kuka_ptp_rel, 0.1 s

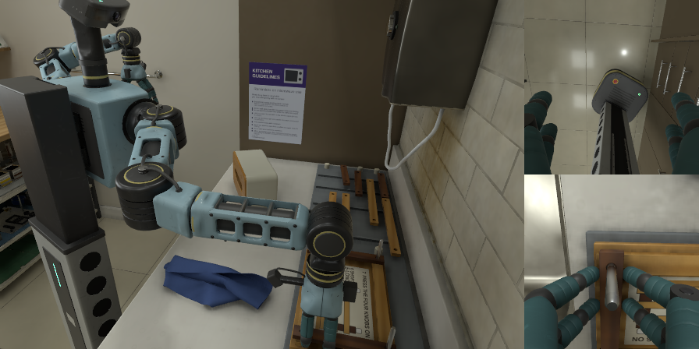R joints 96 140 -93 77 -94 89 90, -4 -719 42, 1 0 -100, 89 46 1, 21, tips 19 -19 131, 19 18 130, -19 19 131, -19 -20 131. L joints 127 75 -96 130 -63 106 -3, 322 260 222, 0 0 -100, 48 -88 0, 112, tips 19 66 131, 19 -66 131, -19 -66 131, -19 66 131. Torso joints 699. Base. Camera -402 -896 563, 71 55 -45, 62 -79 2

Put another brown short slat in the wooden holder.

R: PTP_REL {A1 -0.01, A2 0.03, A3 0.03, A4 0.05, A5 0.00, A6 0.02, A7 0.02}
R: GRIP(25.7)
R: SET_index({index_x 0.0, index_y 1.2, index_z 0.2})
